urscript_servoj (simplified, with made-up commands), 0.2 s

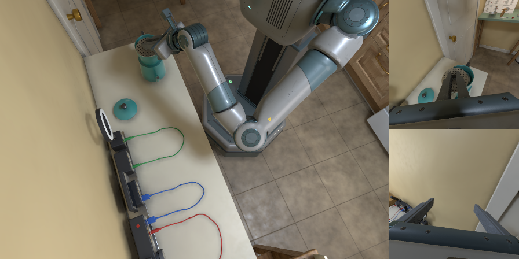R joints 55 76 5 141 -106 89 47, 491 -412 1432, 95 7 -29, 7 -100 -1, 128. L joints 60 3 -67 119 -130 75 23, 456 -254 1097, 16 -75 -65, -98 -21 -1, 14. Torso joints 787. Base. Camera 784 322 1917, -25 -25 -94, -72 70 1
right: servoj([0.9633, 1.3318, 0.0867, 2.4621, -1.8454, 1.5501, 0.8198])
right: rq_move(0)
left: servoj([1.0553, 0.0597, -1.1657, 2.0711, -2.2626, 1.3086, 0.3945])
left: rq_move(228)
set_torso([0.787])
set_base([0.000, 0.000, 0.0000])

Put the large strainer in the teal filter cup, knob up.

left: servoj([1.0568, 0.0517, -1.1686, 2.0645, -2.2587, 1.3068, 0.3896])
left: rq_move(238)
set_base([0.000, 0.000, -0.0004])
